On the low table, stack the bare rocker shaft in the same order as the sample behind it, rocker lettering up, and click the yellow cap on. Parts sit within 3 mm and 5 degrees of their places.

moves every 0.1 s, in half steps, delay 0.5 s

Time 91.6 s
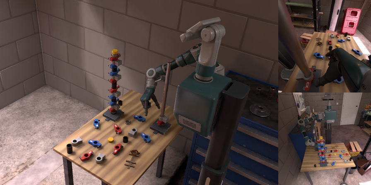C535 R534781614533586461423500437067t515491624i515602625m506544574r490541566l479539559e600692638

R469498498503538503500
R474502497504538501500
R480508499504536501500
R485514500504536501500e509506498
R493520504502538501500
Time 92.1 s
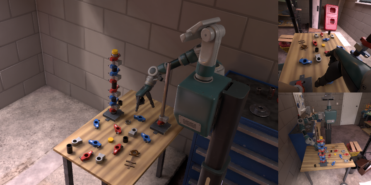C535 R522778615516589457406501466067t515491624i515602625m506544574r490540566l479539560e603690638

R497526510500538500500
R503534521498536501500
R508544531493536502500
R516558542493534502500
R520566543493532502500
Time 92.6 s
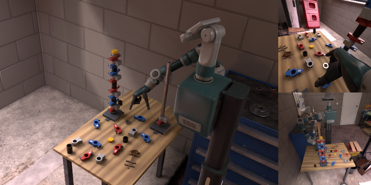C535 R515782616499590457400501503067t515491624i515602625m506544574r490540566l479539560e605689638

R516568531495528503500
R509564519498522501500
R505552505500512500500
R500538500500506500500
R501518498
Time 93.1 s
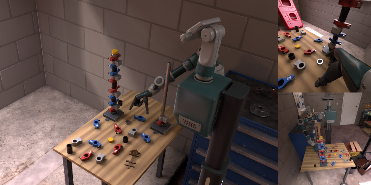C535 R517793624485588455405501532067t515491624i515602625m506544574r490540566l479539560e610699636

R501504496
hold
hold
hold
hold
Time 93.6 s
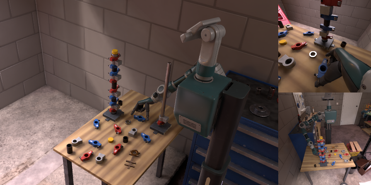C535 R518807628478587455411501545067t515491624i515602625m506544574r490540566l479539560e611711632

R499498498
R499496498
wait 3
R501502498501500502500t500507500i500494500
R500506500t500512500i500489500
Rt500512500i500488500
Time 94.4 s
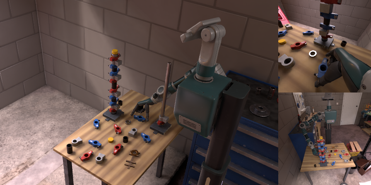C535 R518807628478587455411501545067t515491624i515602625m506544574r490540566l479539560e611710632

Rt500510500i500490500
Rt500505501i500495501
R501498498t500514501i501486501m501500497r500500497l500501498
Rt501523500i502477500l501500497
R501498498t501524500m500500497r500500497l501501497
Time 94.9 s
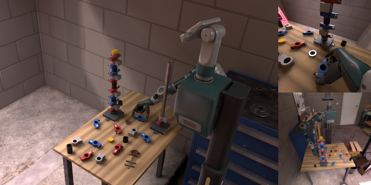C535 R518808628477587456411500545052t515501624i515592625m506544574r490540566l479539560e612712631

Rt501525499i501475499m500500497r500500497l501501497
Rm500500497
Rm500500497r500500497l500500498
R501496498m500500497r500501497l500500498
R501482498
R502462499m500500497r500501497l500501498
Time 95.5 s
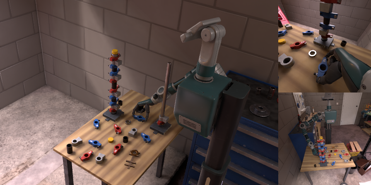C535 R519808628477587456411500545050t515502625i515591626m506544570r490541562l479540556e612712631

R507436506
R515420514500496500500
R528418528500494500500t502525499m500501498r500501499l500501499
R542422538500494500500
R546420537500496500500
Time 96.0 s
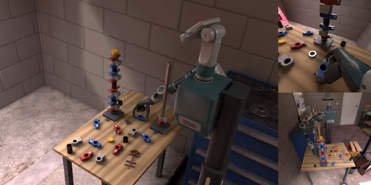C535 R519803628477587456411500545050t515502625i514591625m506544565r490541558l478541553e612709633

R539414531
R533410525
R527408522498502499500
R520404518498506499500
R510402515500506500500
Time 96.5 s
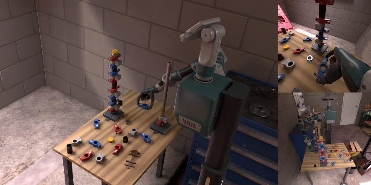C535 R527784637479587455409499542051t515502625i514591625m506545563r490542556l478542551e624694633

R499402510500506500500
R492406508500508500500
R488422505500506500500
R487440503500504500500
R492468500500504500500
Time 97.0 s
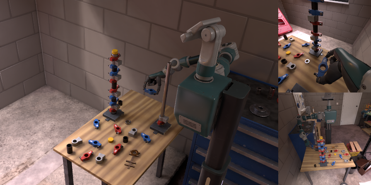C535 R533760643477587456411499545051t515502625i514591625m506545563r490542556l478542551e636684629

R497488497
hold
hold
hold
hold
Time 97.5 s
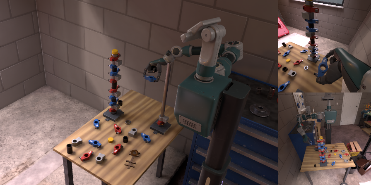C535 R531742645475587457413500550051t515502625i514591625m506545563r490542556l478542551e640682627

R500498494
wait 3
B498503496
B494510485
B488521469
B482532453
B477541441
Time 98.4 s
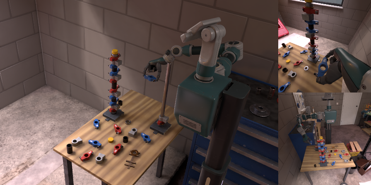C535 R531742645475587457413500550051t515502625i514591625m506545563r490542556l478542551e640682627

B474546433
R499500498 B474549430
B474548430
B476545435
B479538444
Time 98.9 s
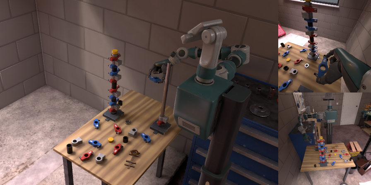C535 R544742638471587460419500559051t515502625i514591625m506545563r490542556l478542551e653682604

B484530456
B489519471
B496508488
hold
hold
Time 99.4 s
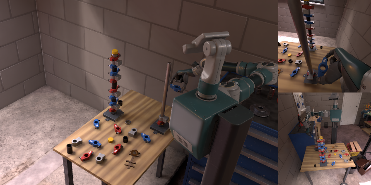C535 R574742614461587470438499578051t515502625i514591625m506545563r490542556l478542551e668682558

hold
hold
hold
hold
hold
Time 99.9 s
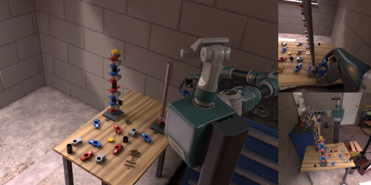C535 R579742609459587471442499581051t515502625i514591625m506545563r490542556l478542551e670682548

hold
hold
R497480497500502500500
R493458496500506500500
R488432497500508500500
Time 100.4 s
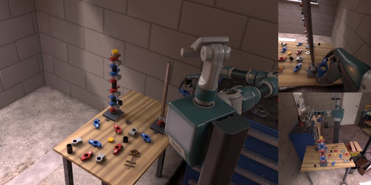C535 R579742609459587472442499581051t515502625i514591625m506545563r490542556l478542551e670682548

R484414500500508500500
R481404503500510500500
R478400504500516500500
R476400506500520500500
R473400509500522500500
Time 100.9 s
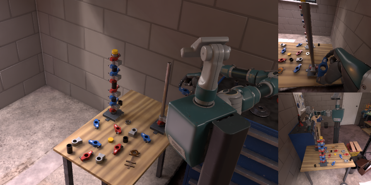C535 R578737609459587472444500583051t515502625i514591625m506545563r490542556l478542551e671681547

R470402511500522500500
R470404513500520500500
R470416511500516500500
R470434504500514500500
R469460498500510500500
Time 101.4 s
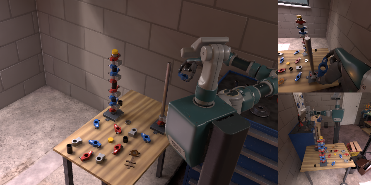C535 R571708612455587479458500591051t515502625i514591625m506545563r490542556l478542551e669680550

R472482495500506500500e484490514
R483496493
hold
R499500496
hold
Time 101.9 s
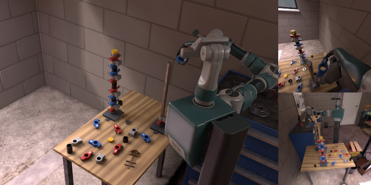C535 R564690615452587486471500596051t515502625i514591625m506545563r490542556l478542551e661678559

R495498497
R480498490
R464500486
R455506484
R457510482
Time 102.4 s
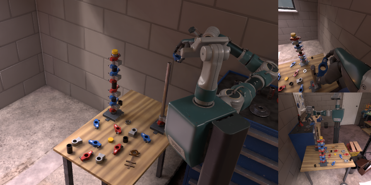C535 R561689615452587487473500596051t515502625i514591625m506545563r490542556l478542551e660677560

R469508485
R484506491
R495506495
R499508496
R499512498
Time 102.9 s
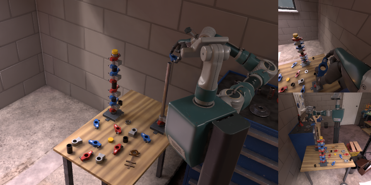C535 R554690613452587486473500596051t515502625i514591625m506545563r490542556l478542551e655677564

R497520497
R499538496500504500500
R501560496500508500500t501525499i503476499r500501499
R501584496500514500500
R501600496500522500500
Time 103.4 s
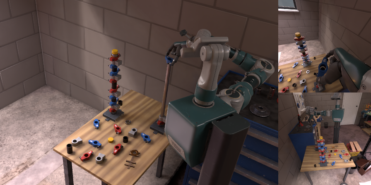C535 R551693612452587487473500596051t515502625i514590625m506545563r490542556l478542551e655677565

R499606496500528500500
R499608496502530501500e495518503
R502606494502532501500
R502604494500534500500
R501602496500536500500
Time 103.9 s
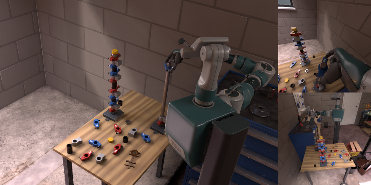C535 R551709612451587490481500598051t515502625i516591626m506545563r490543556l478542551e657682563

R499598496500536500500
R502596494500536500500
R502598494500536500500t503525499i500476499e455544521
R499602496500538500500
R499600496500536500500
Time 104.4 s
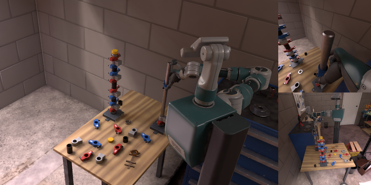C535 R551740611451587506513500599051t514502625i516590626m506545563r490543556l478542551e653689566

R502596494501532498500
R499588496501526498500e457550507
R499566496500518500500e466536503
R501544496502512501500e479524501
R501524496
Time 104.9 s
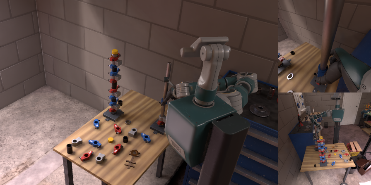C535 R552767611455587522545500589051t514502625i514590625m506545563r490543556l478542551e641702571

R501516498
hold
hold
hold
hold
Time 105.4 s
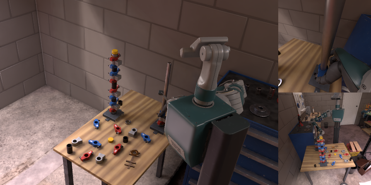C535 R552783611459587529558500582051t515502625i514590625m506545563r490543556l478542551e633712572

hold
R497498497t501513500i501488500
Rt500501500i500500501
R497496497t500499500i500501500
Rt500498500i500501500
Rt500498500i500501500
R501496496t500498500i500502500
R511486490500496500500t500495500i500506500m500499504r500498504l501498502
R524476486500490500500i501505500m500499506l500499503
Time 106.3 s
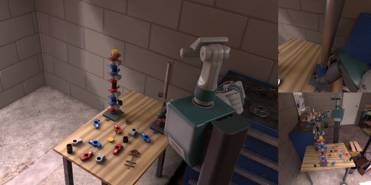C535 R552785611460587529558499581053t515501624i514592626m506545563r490543556l478542551e633712572

R542460489498480499500m500500506r500498507l500498506
R556448500498472499500i501501500m500500506
R558442530501468498500m500500505l500500503
R550444559501466498500m500499504r500500502l501500502
R530454582498464499500r500500502
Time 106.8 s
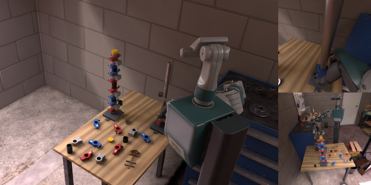C535 R553783610459587528556500583060t515496624i514598625m506544565r490542558l478541552e636710571

R510464594500464500500m500500501r500500502e511464499
R491476597502466501500l500500501
R475488593502470501500
R461504585499474502500
R455516575499476502500
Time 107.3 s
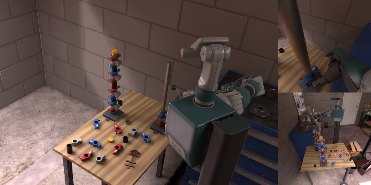C535 R567770618454587516532500595062t515494624i515600625m506543573r490541564l479540558e654695563

R460516556501478502500
R473510532502482501500
R486504513502490501500
R496502501
hold
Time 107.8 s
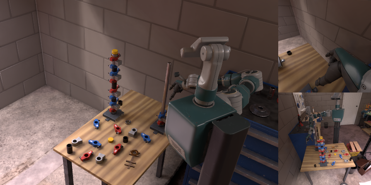C535 R561767642450587501504501600062t515494624i515600625m506544574r490541566l479539559e644694571

R499500496501500498500
hold
hold
hold
B501495507
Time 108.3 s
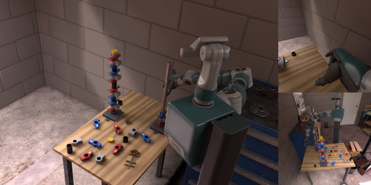C535 R557769649450586496493500600062t515494624i515600625m506544574r490541566l479539559e639694574

B503487518
B506477532
B509469543
B511463553
B512459559
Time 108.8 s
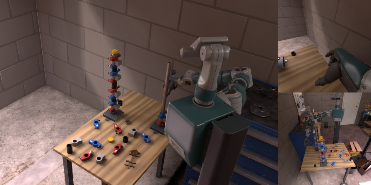C535 R557769649450587496493500600062t515494624i515600625m506544574r490541566l479539559e638694575

B512457563
B513456563
B513457561
B512461556
B510467549
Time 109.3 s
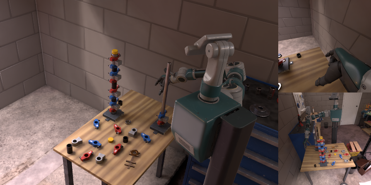C535 R540769656451587489478500598062t515494624i515600625m506544574r490541566l479539559e631694597

B507474539
B504482527
B502491513
hold
hold
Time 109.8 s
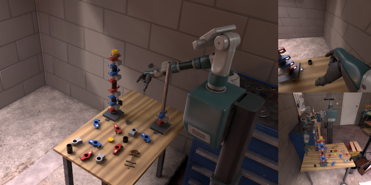C535 R514769663455587478457500590062t515494624i515600625m506544574r490541566l479539559e615694624

hold
hold
hold
hold
hold
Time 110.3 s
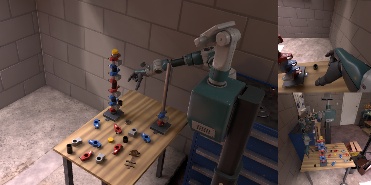C535 R505769663457587476451500587062t515494624i515600625m506544574r490541566l479539559e611694630

hold
R501502496
R501514496e498518499
R501532496e498532499
R501546496e496544501
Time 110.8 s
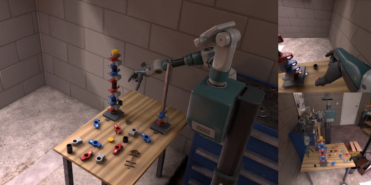C535 R505769663457587476451500587062t515494624i515600625m506544574r490541566l479539559e611694630

R501550498e496548499
R501544496e496546499
R501534496e498536499
R499530496e498532501
R501536496e498540501
R501542496e498546499
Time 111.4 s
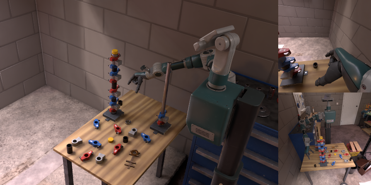C535 R505777663457587476451500587062t515494624i515600625m506544574r490541566l479539559e610702630

R501538496e498540499
R499530496e498536499
R499520496e502530501
hold
hold
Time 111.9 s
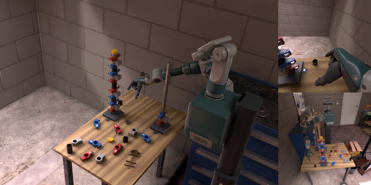C535 R505788663457587476451500587062t515494624i515600625m506544574r490541566l479539559e611713630

R501498496
hold
hold
R488498499500494500500t500504500i500496500
R475494502501486498500t500509500i500491500
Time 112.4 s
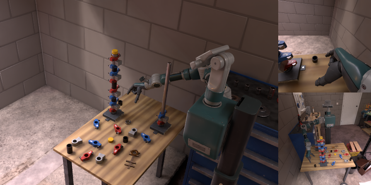C535 R505794663456587476451500587062t515494624i515600625m506544574r490541566l479539559e611718630

R462494504501486498500t500511500i500489500
R453498504502488501500t500511500i500489500
R445508504502488501500t500511500i500489500
R441518505500490500500t500501500i500499500
R449536503499494502500t501508500i501492500m500500499r500500499l500500499
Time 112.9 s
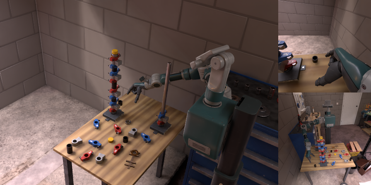C535 R504794663457587474448500586059t515497625i515597626m506544574r490541566l479539559e608718630

R467548499499496502500t500502500i500496500m500500501r500500501l500499500
R488548499m500500501
R499536498t500500499i500497500r500500501
R503518497502500501500t501510499i501489499m500500498r500500498l501501499
Rt500501500i500500499m500500499r499500500l501500500
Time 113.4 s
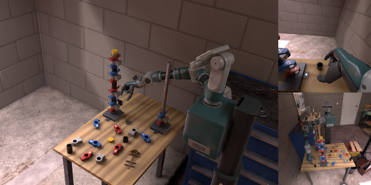C535 R489796665461587469439500579039t515510625i515584626m506544574r490541566l479539559e592725627

R501498496t499500500i500504500
Rt499497500m500500501r500500501l500500501
hold
hold
R501496496
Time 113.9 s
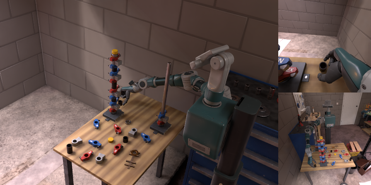C535 R487806665461586469438500578025t516518624i516572625m506544573r490540565l479539559e588732624

R501494496
hold
hold
hold
R501500498t500506500i499494500
R498502499t500511500i499489500
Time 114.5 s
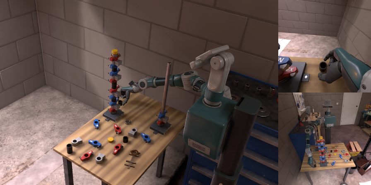C535 R487806665461587469438500578031t515516624i515579626m506544574r490540566l479539560e588732624

R499502498t500512500i500488500
Rt500510500i501488500
Rt500508500i500493500
Rt501502499i501494498
R501498496t501510497i502487496m500500497r500500497l500500498
Rt502517494i503480493l501500497
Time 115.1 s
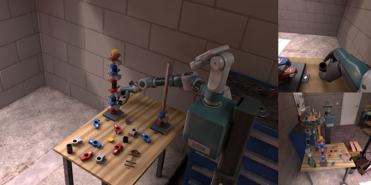C535 R486806666461587469438500578017t515525624i515569626m506544574r490540566l479539560e587732624

Rt502520494m500500497r500500497
Rt501521494i503480494m500500497r500500497l501501497
Rm500500497r500500497
R501492496m500500497r500500497l500500498
R501476496500498500500t502520494m500500497r500500497l500500498
